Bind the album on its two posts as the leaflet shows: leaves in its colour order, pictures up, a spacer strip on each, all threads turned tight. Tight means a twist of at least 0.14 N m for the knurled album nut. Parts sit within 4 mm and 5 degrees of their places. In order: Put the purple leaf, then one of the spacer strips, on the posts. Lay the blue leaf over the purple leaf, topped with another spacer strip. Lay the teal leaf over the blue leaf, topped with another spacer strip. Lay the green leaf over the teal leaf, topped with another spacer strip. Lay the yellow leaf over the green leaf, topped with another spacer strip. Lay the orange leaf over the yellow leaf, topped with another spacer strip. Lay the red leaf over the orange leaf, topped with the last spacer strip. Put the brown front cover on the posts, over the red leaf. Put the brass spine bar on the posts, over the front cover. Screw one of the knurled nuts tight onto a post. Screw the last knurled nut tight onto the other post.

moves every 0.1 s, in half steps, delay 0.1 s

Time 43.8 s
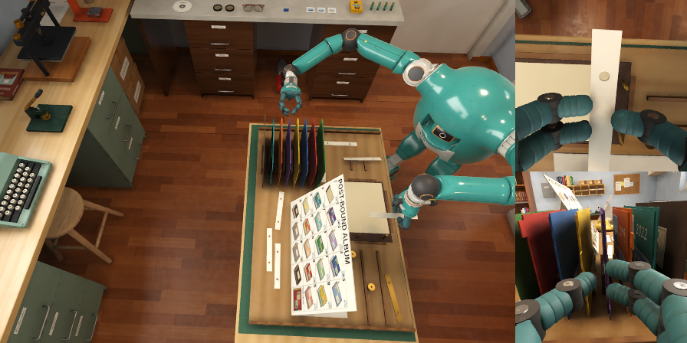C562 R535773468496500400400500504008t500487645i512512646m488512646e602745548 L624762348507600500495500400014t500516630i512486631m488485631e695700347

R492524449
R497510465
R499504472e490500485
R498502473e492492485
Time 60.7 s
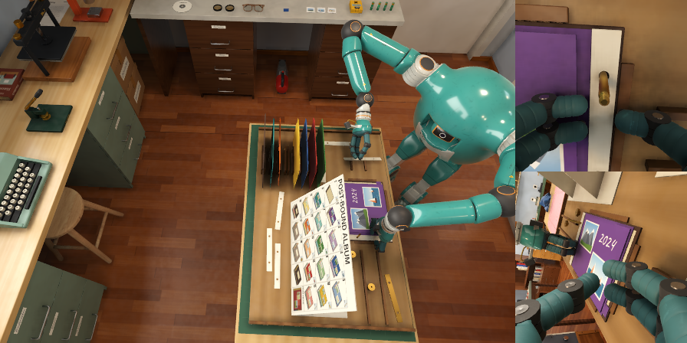C562 R604776421488536407454581537002t500490644i512509646m488510646e601725544 L614797339500600500497500400020t500519630i512482630m488482631e685719344

R462498533485484560500
R466498534488484557500i500501500m500501500
R469496534489486556500e521516533 Li500499501
R469492537488486554500e521506530
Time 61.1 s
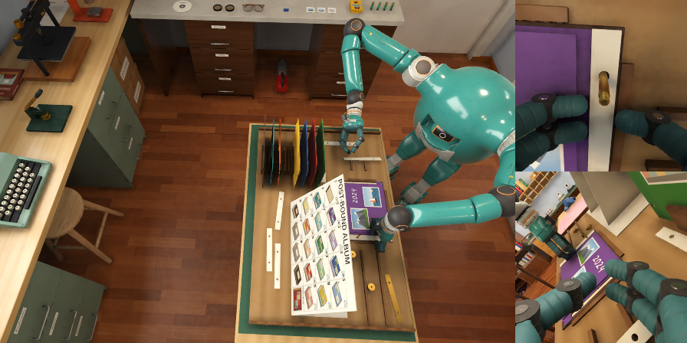C562 R596775428486520403420556523007t500487645i512512647m488512647e606728551 L614797339500600500497500400021t500519630i512482630m488482630e685719344

R469490548486486556500
R472486556488486554500
R479480573489486547500
R485470590492488541500
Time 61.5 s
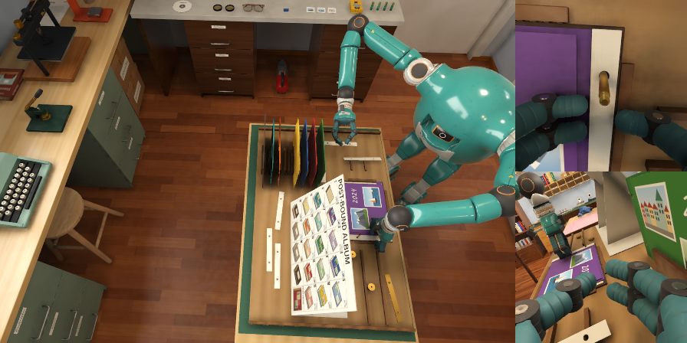C562 R590772438490506401403523512008t500487645i512512647m488512647e612724557 L614797339500600500497500400021t500519630i512482631m488482630e685719344

R491464601494492530500 Lm500501500
R492462602495494520500
R476470590496496513500
R455480572497496509500
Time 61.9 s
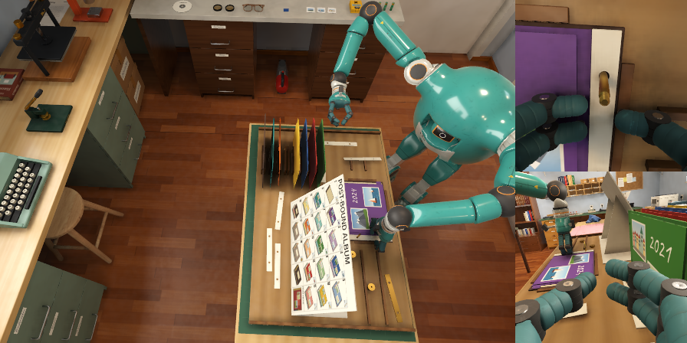C562 R587765460494501400400503506008t500487645i512512647m488512647e624713562 L614797339500600500497500400020t500519630i512482631m488482630e685719344

R427492552
R405502535 Lm500499500
R395510522499500501500
R393512518
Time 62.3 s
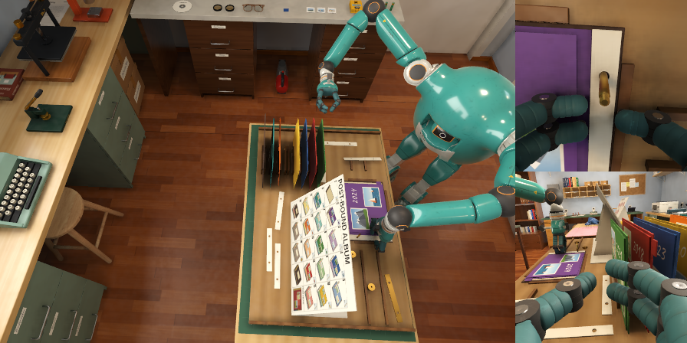C562 R571764470496500400400501504008t500487645i512512647m488512647e619717561 L614797339500600500497500400020t500519630i512482631m488482630e685719344

R410512515
R431508510
R461504504
hold
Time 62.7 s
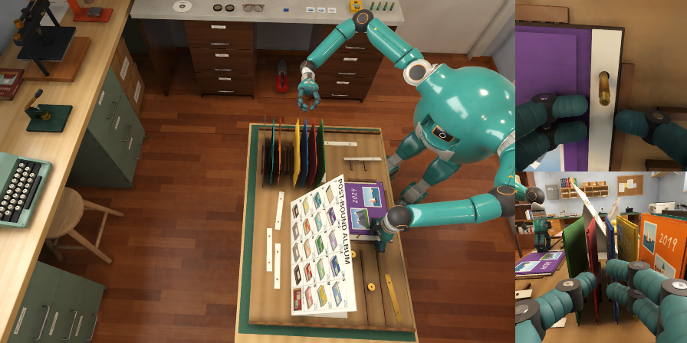C562 R553766473496499400400500504008t500487645i512512647m488512647e612725557 L614797339500600500497500400021t500519630i512482631m488482630e685719344

hold
hold
L499482507499506501500
L495464517499514501500
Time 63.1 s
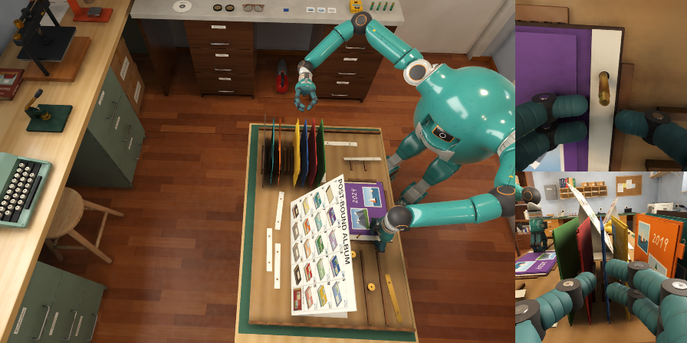C562 R552766473496499400400500504008t500487645i512512647m488512647e612725557 L614797339500600500496500400021t500519630i512482631m488482630e686718344

L491464539500530500500i500501500
L488478560500548500500
L484490578500564500500
L482494590500574500500
